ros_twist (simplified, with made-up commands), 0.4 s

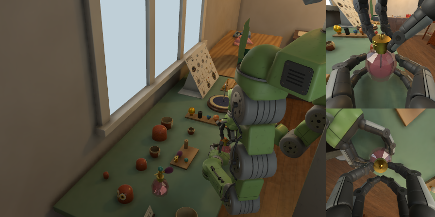R 426 -146 917, 4 -2 -100, 98 -19 4, 27, tips 19 -21 146, 18 22 147, -18 6 146, -18 -7 146. L 428 -124 856, 48 -83 -29, -86 -50 -1, 60, tips 19 38 146, 18 -38 147, -18 -38 146, -18 39 145. Base. Camera -319 790 1766, 70 -50 -51, -57 -82 2

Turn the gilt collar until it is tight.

right_twist: {linear: {x: 0.018, y: 0.000, z: -0.002}, angular: {x: 0.00, y: 0.00, z: 1.04}}
right_gripper: {position: 0.036}
right_thumb: {thumb_x: 0.000, thumb_y: -0.018, thumb_z: 0.000}
right_index: {index_x: 0.000, index_y: 0.020, index_z: 0.000}
right_middle: {middle_x: 0.000, middle_y: 0.023, middle_z: 0.001}
right_ring: {ring_x: 0.000, ring_y: -0.024, ring_z: 0.000}
left_twist: {linear: {x: 0.000, y: 0.000, z: 0.000}, angular: {x: 0.00, y: 0.00, z: 0.00}}
left_gripper: {position: 0.045}
left_thumb: {thumb_x: 0.000, thumb_y: 0.000, thumb_z: 0.000}
left_index: {index_x: 0.000, index_y: 0.000, index_z: 0.000}
left_middle: {middle_x: 0.000, middle_y: 0.000, middle_z: 0.000}
left_ring: {ring_x: 0.000, ring_y: 0.000, ring_z: 0.000}
cmd_vel: {linear: {x: 0.000, y: 0.000}, angular: {z: 0.000}}
